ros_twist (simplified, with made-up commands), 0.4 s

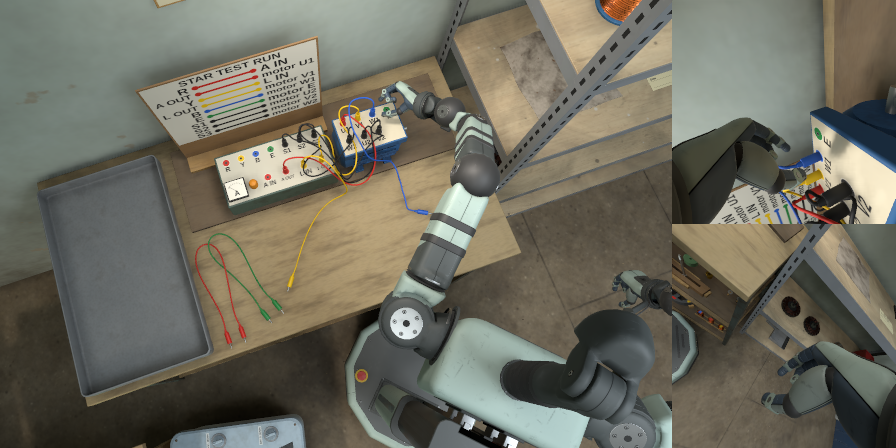R 383 -255 971, -28 -16 -94, 80 50 -33, 17, tips 13 18 105, 13 60 106, 5 36 62, -8 34 55. L 564 467 1020, -43 62 -65, -81 -59 -3, 17, tips 13 -19 105, 13 -60 106, 5 -37 63, -8 -34 56. Base. Camera -44 301 2268, 21 11 -97, 44 -90 0

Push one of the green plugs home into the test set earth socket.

right_twist: {linear: {x: 0.000, y: -0.001, z: 0.000}, angular: {x: 0.00, y: 0.00, z: 0.00}}
right_gripper: {position: 0.017}
right_thumb: {thumb_x: 0.000, thumb_y: 0.000, thumb_z: 0.000}
right_index: {index_x: 0.000, index_y: 0.000, index_z: 0.000}
right_middle: {middle_x: 0.000, middle_y: 0.000, middle_z: 0.000}
right_ring: {ring_x: 0.000, ring_y: 0.000, ring_z: 0.000}
left_twist: {linear: {x: 0.018, y: -0.028, z: 0.040}, angular: {x: 0.00, y: 0.00, z: 0.00}}
left_gripper: {position: 0.017}
left_thumb: {thumb_x: 0.000, thumb_y: 0.000, thumb_z: 0.000}
left_index: {index_x: 0.000, index_y: 0.000, index_z: 0.000}
left_middle: {middle_x: 0.000, middle_y: 0.000, middle_z: 0.000}
left_ring: {ring_x: 0.000, ring_y: 0.000, ring_z: 0.000}
cmd_vel: {linear: {x: 0.000, y: 0.000}, angular: {z: 0.000}}
